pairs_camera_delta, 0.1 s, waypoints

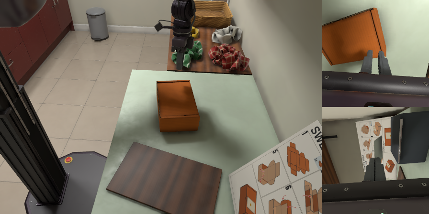R -118 309 411, 99 9 -7, -2 74 68, 0. L 74 -163 897, -1 82 57, 29 -54 79, 12. Base. Camera 641, 1 -74 -68

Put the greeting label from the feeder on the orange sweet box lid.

R: position x=+19 y=-59 z=+63 rotation rx=-0.2 ry=+0.0 rz=+0.2 | L: position x=+0 y=+1 z=+0 | base forward=+0 left=+0 turn_left=+0.0
